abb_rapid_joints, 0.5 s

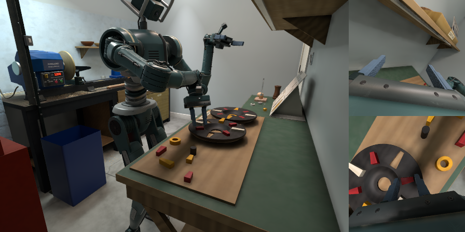R joints 73 26 -95 116 -127 103 136, 396 -110 930, 29 -29 -91, -72 -70 -1, 41. L joints 35 17 15 138 -120 88 12, 444 185 1288, 78 -62 -7, -59 -77 22, 110. Torso joints 461. Base. Camera 680 -896 1228, -44 84 -31, 88 47 1
T_ROB_R: MoveAbsJ [73.0,26.3,-95.5,116.3,-126.5,102.9,136.1], vmax, fine, tool0;
T_ROB_R: g_MoveTo 40.8;
T_ROB_L: MoveAbsJ [35.1,16.6,14.6,138.2,-120.0,88.1,11.7], vmax, fine, tool0;
T_ROB_L: g_MoveTo 110.0;
Set_torso [461.5];
Set_base [0.0,0.0,0.0];

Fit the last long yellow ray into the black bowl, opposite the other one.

T_ROB_R: MoveAbsJ [80.2,17.0,-102.9,119.9,-118.7,102.2,150.1], vmax, fine, tool0;
T_ROB_L: MoveAbsJ [35.2,16.6,14.4,138.2,-120.1,88.2,11.9], vmax, fine, tool0;
Set_base [-0.1,-0.1,0.0];
